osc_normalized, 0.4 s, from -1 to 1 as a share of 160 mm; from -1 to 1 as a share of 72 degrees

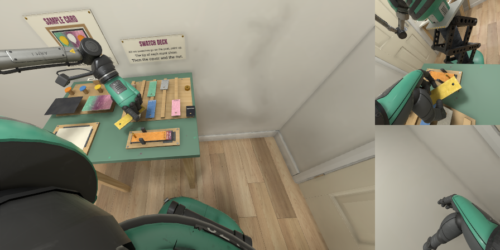R 502 -129 1256, 63 78 -4, 78 -62 11, 96, tips 15 -12 123, 21 106 124, 4 106 125, -13 107 122, -28 104 102. L 343 358 865, -1 1 -100, 33 94 1, 19, tips 17 -23 107, 17 -69 108, 6 -45 64, -10 -42 58, -22 -41 52. Base. Head 23 47. Camera 144 31 1245, 50 26 -82, 38 -92 -6

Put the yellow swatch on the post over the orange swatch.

[0.000, 0.000, 0.000, 0.000, 0.000, 0.000, -1.00, 0.000, 0.000, 0.000, 0.000, 0.000, 0.000, 0.000, 0.000, 0.000, 0.000, 0.000, 0.000, 0.000, 0.000, 0.000, -0.040, -0.149, -0.005, 0.005, 0.000, -0.198, 0.92, 0.000, 0.000, 0.000, 0.000, 0.000, 0.000, 0.000, 0.000, 0.000, 0.000, 0.000, 0.000, 0.000, 0.000, 0.000, 0.000, 0.000, 0.000, 0.000, 0.000]
